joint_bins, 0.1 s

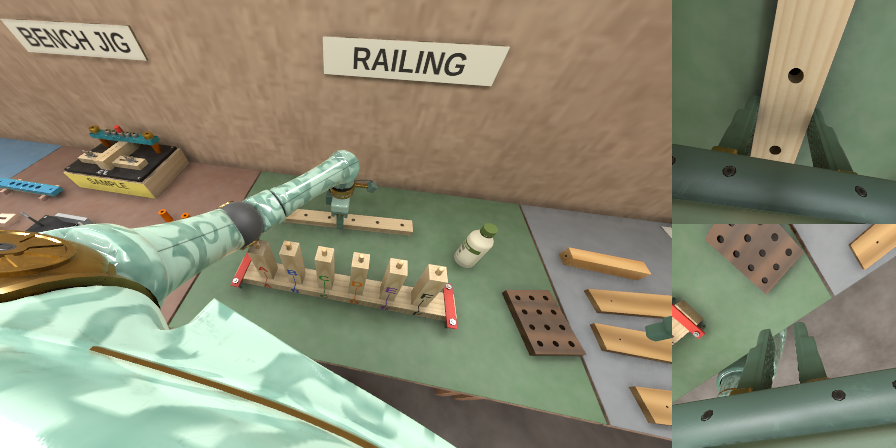R joints 99 71 -94 115 -124 108 16, 408 -348 1059, 0 0 -100, -11 -99 0, 21. L joints 48 20 -38 63 75 -112 -12, 547 246 839, 0 0 -100, -94 -35 0, 45. Torso joints 386. Base. Head 28 52. Camera 117 36 1416, 55 29 -78, 47 -88 0

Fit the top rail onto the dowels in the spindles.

128 128 128 128 128 128 128 48 128 129 128 130 130 125 130 82 128 128 128 128 128 128
